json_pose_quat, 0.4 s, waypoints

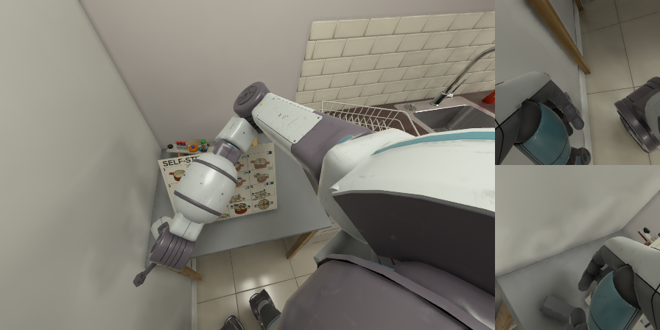R 417 72 860, 4 1 -100, 100 7 4, 16, tips 24 33 133, 26 84 135, 8 55 93. L 77 221 560, -45 -1 -89, -89 0 45, 30, tips 21 -33 153, 30 -83 154, 6 -83 155. Base. Head -36 51. Camera 101 -45 1534, 51 -37 -78, -59 -81 0
{"right": {"position": [0.417, 0.072, 0.860], "rotation": [0.011, 0.683, 0.730, 0.017], "gripper": 0.016, "thumb": [0.024, 0.033, 0.133], "index": [0.026, 0.084, 0.135], "middle": [0.008, 0.055, 0.093]}, "left": {"position": [0.077, 0.221, 0.560], "rotation": [0.165, 0.690, -0.686, -0.161], "gripper": 0.030, "thumb": [0.021, -0.033, 0.153], "index": [0.030, -0.083, 0.154], "middle": [0.006, -0.083, 0.155]}, "base": [0.000, 0.000, 0.000], "head": [-0.628, 0.891]}

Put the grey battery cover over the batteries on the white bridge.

{"right": {"position": [0.418, 0.084, 0.810], "index": [0.026, 0.083, 0.135], "middle": [0.009, 0.054, 0.092]}, "left": {"index": [0.030, -0.084, 0.155]}}
